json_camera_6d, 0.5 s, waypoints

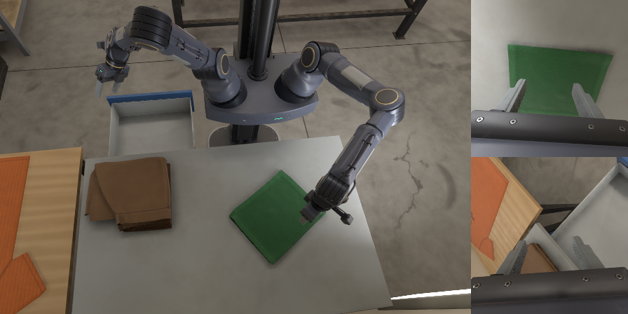R -487 -247 1190, -47 66 58, 47 -37 80, 70. L 251 188 1052, -4 44 90, -74 59 -32, 71. Base. Camera 1998, 4 -44 -89
{"right": {"position": [-0.487, -0.247, 1.190], "rotation": [-0.746, -0.653, 0.133, 0.468, -0.370, 0.803], "gripper": 0.070}, "left": {"position": [0.251, 0.188, 1.052], "rotation": [0.669, 0.679, -0.303, -0.742, 0.586, -0.325], "gripper": 0.071}, "base": [0.000, 0.000, 0.000]}

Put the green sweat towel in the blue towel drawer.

{"right": {"position": [-0.468, -0.175, 1.187], "rotation": [-0.130, -0.736, 0.664, 0.821, 0.295, 0.488], "gripper": 0.070}, "left": {"position": [0.251, 0.188, 1.052], "rotation": [0.669, 0.679, -0.303, -0.742, 0.586, -0.325], "gripper": 0.071}, "base": [0.000, 0.000, 0.000]}
